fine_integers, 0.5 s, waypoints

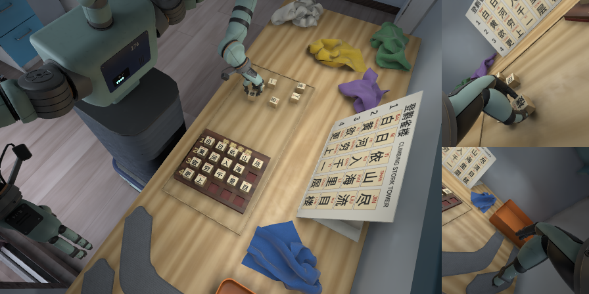R 419 -424 1084, 0 0 -100, 100 -1 0, 81, tips 13 -10 103, 18 89 104, 3 90 105. L 422 290 804, 0 0 -100, -95 -32 0, 14, tips 13 -20 104, 13 -58 105, 6 -37 60. Base. Camera 710 -331 1580, -28 39 -87, 82 57 -1
41860,-42362,108395,22288,22107,-7,8060,1270,-1046,10327,1780,8912,10423,341,8973,10524,42221,28994,80383,-25522,18283,42,1430,1280,-2015,10408,1291,-5759,10517,567,-3651,5969,0,0,0

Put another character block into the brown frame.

41878,-42403,108374,22294,22110,-15,8060,1258,-1031,10331,1784,8896,10429,337,8960,10529,46717,19922,84217,-25080,18906,59,4,1391,-3604,10016,1527,-4186,10032,567,-3648,5644,20,-1,-1
